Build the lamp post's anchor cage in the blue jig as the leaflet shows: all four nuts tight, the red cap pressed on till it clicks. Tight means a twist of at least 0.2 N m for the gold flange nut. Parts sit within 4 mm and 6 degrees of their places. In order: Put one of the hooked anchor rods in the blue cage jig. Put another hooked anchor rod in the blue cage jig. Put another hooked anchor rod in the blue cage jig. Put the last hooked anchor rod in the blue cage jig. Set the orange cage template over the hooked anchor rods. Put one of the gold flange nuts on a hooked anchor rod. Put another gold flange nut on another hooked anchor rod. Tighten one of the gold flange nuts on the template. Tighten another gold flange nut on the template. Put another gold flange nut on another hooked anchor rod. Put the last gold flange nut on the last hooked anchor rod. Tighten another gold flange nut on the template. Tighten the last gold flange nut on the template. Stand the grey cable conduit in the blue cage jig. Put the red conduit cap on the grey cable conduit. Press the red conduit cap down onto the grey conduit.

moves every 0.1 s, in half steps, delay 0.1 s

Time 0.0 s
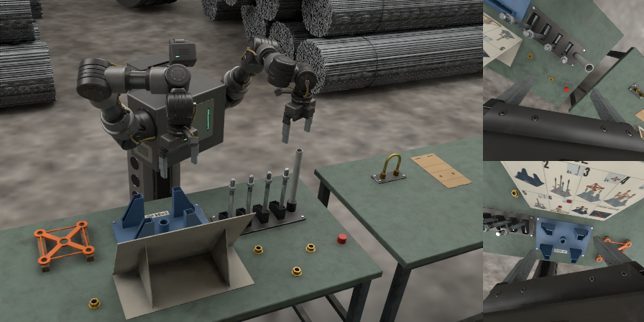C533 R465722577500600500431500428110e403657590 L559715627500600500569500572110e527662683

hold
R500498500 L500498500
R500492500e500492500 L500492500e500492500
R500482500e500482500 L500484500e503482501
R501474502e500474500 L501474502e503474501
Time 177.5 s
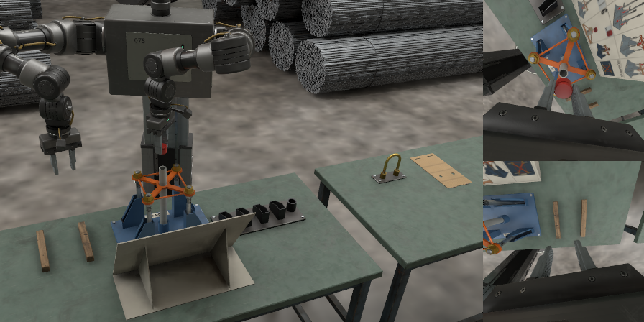C533 R376730578500600500416500446042e322637591 L448722603500600500469500405031e500629582

hold
hold
hold
L500518500
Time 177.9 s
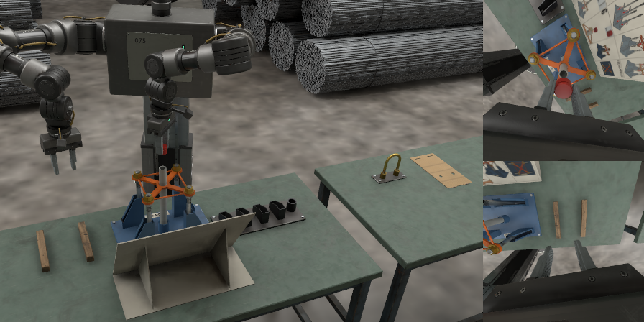C533 R376730578500600500416500446042e322637591 L448722604500600500469500405031e500629582

L500538500
L500556500
L500562500
L498552501
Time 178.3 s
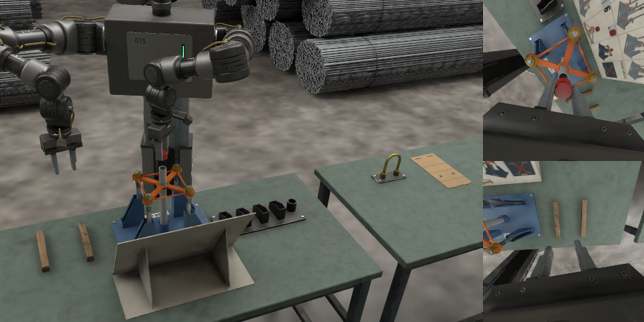C533 R376730578500600500416500446042e322637591 L448730603500600500469500405031e498635581

L501534502
L501522502
L500516500
L500510500
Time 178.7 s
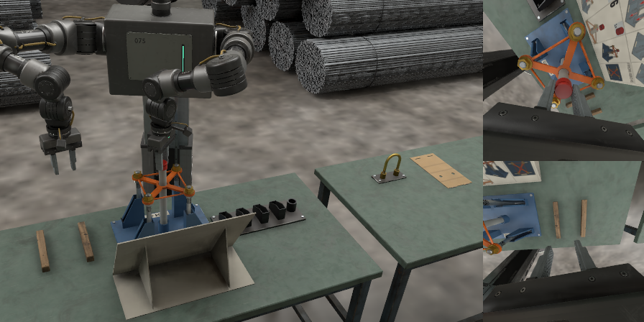C533 R376730578500600500416500446042e322637591 L448738604500600500469500405031e497643580

hold
hold
hold
L500504500
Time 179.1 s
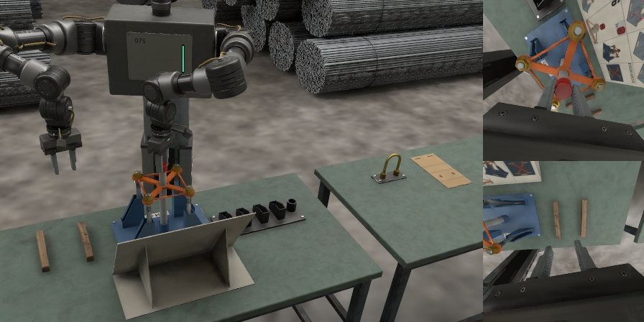C533 R376730578500600500416500446042e322637591 L448740603500600500469500405031e497644580

L502510499
L503514501
L500514500
L500514500
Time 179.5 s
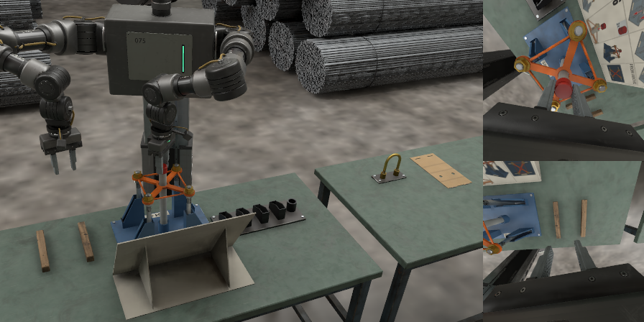C533 R376730578500600500416500446042e322637591 L448741604500600500469500405031e497646580

L500518500
hold
hold
hold
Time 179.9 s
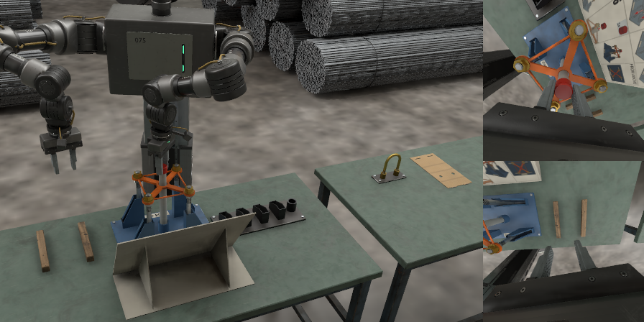C533 R376730579500600500416500446042e322637591 L448742604500600500469500405032e497647580

hold
L502506499
L502500499500500500510
L500500500500500500509
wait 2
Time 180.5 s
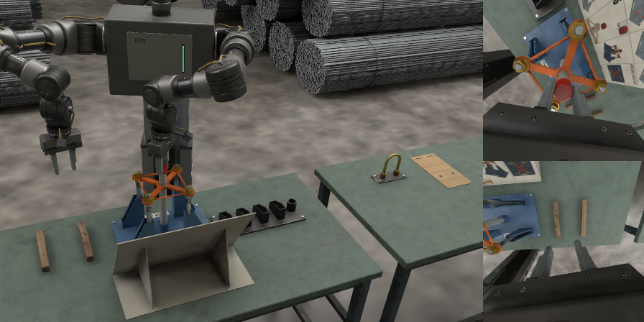C533 R376730578500600500416500446042e322637591 L448742603500600500469500405031e497647580

hold
hold
L502496499
L502484499e499482503
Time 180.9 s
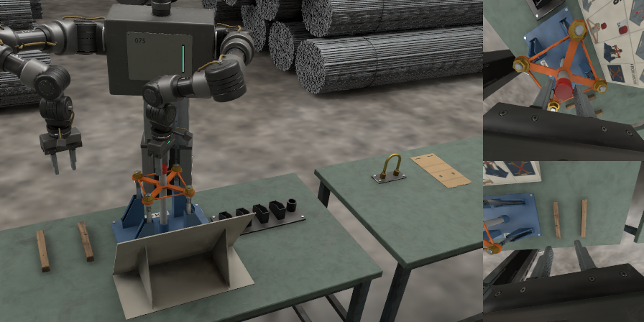C533 R376730578500600500416500446042e322637591 L448742604500600500469500405040e497647580

L500472500e503468501
L500464500
L501466502
L501478502
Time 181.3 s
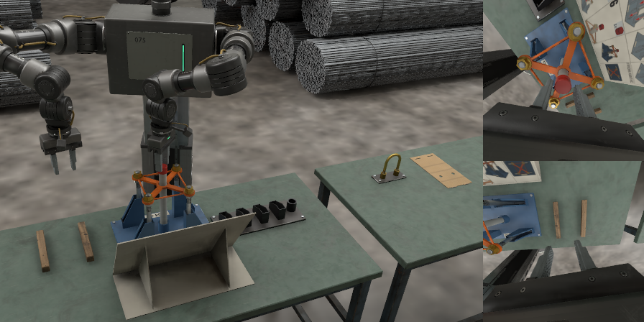C533 R376730578500600500416500446042e322637591 L448737603500600500469500405040e497641580

hold
hold
L500500500500500500468
L500500500
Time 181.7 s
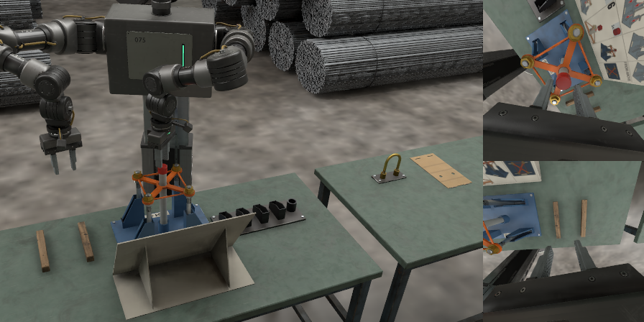C533 R376730578500600500416500446042e322637591 L448734604500600500469500405040e497639580

hold
hold
hold
hold
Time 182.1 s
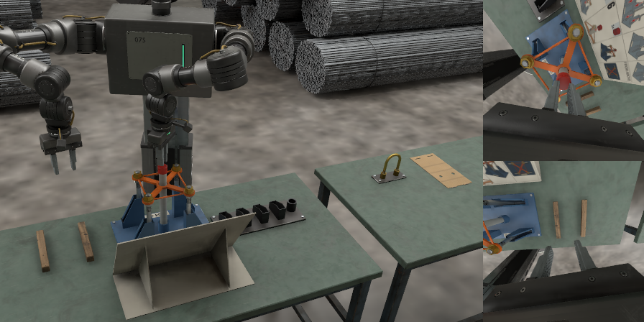C533 R376730578500600500416500446042e322637591 L448734604500600500469500405009e497639580

L500502500
L500506500
L500512500
L500516500
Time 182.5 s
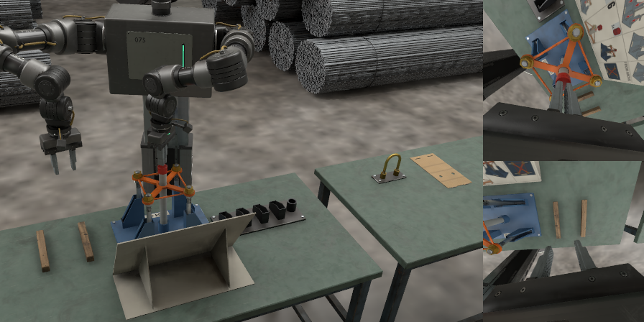C533 R376730578500600500416500446042e322637591 L448735603500600500469500405006e497640580

L500518500
L500518500
L501520502
L503522501
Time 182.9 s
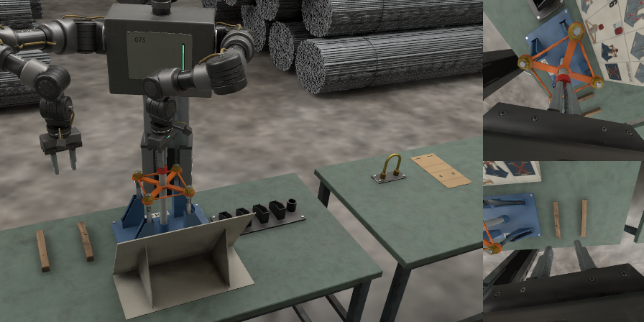C533 R376730578500600500416500446042e322637591 L448737603500600500469500405006e497642580

hold
hold
L502506499
L504490499
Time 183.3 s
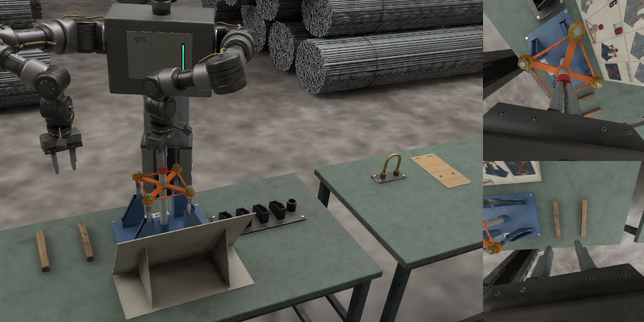C533 R376730579500600500416500446042e322637591 L448737604500600499469499405006e497642580

L506462498
L518440496500500500540
L553456488500500500540
L591484474500500500540e604478506
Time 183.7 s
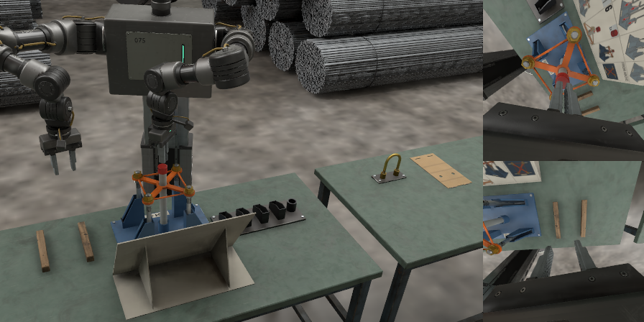C533 R376730578500600500416500446042e322637591 L449730603500600500469500405006e500636581

L611500467501500502540
L617504465502500499535
L614506464
L611506467
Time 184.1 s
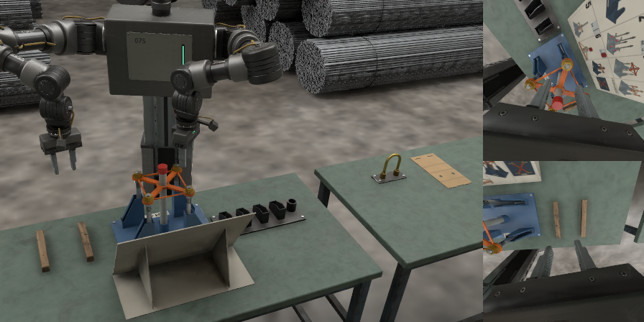C533 R376730578500600500416500446042e322637591 L471728597500600500469500405046e525634583

L610504470500500500500
L608504468e612502552
L606506469
L598506472
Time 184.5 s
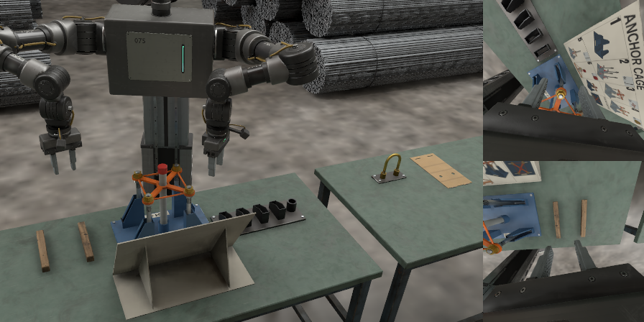C533 R376730578500600500416500446042e322637591 L495729589499600501469500405060e551636593

L569504480
L541502485
L517500494
hold
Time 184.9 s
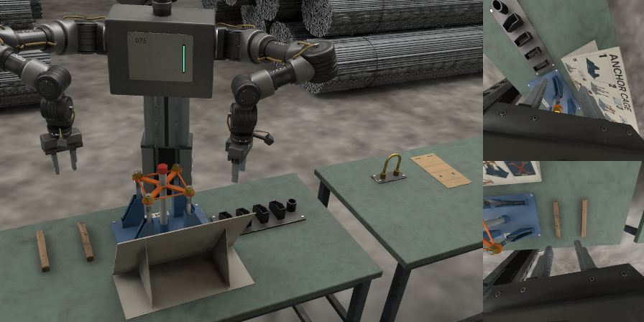C533 R376730578500600500416500446042e322637591 L511730585499600501469500405060e564637602

hold
hold
hold
hold
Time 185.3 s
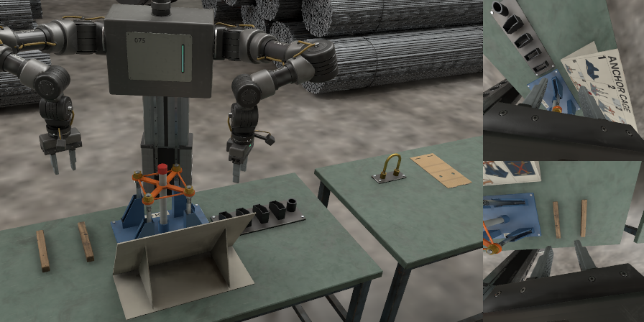C533 R376730578500600500416500446042e322637591 L511730585500600501469500405060e564637602

L500500500
hold
hold
hold
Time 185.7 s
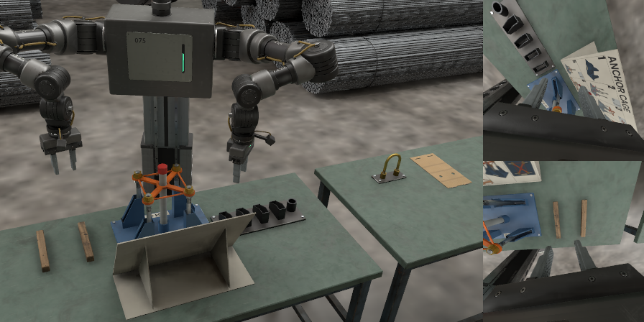C533 R376730578500600500416500446042e322637591 L512730584500600500469500405060e564637602

hold
hold
hold
hold
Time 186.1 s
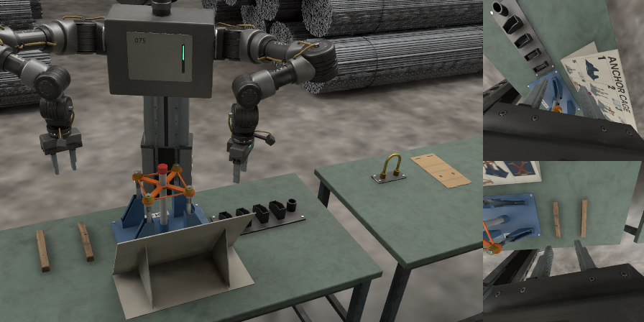C533 R376730578500600500416500446042e322637591 L512730584500600500469500405060e564637602

hold
hold
hold
hold
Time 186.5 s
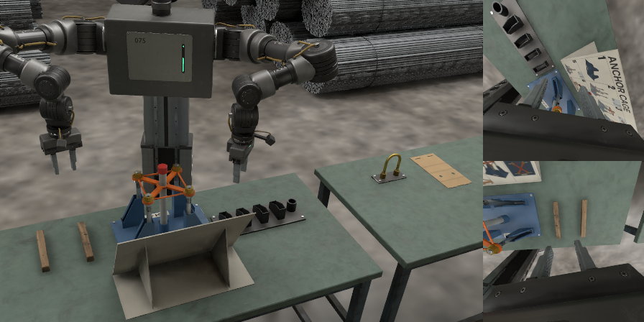C533 R376730578500600500416500446042e322637591 L512730584500600500469500405060e564637602

done
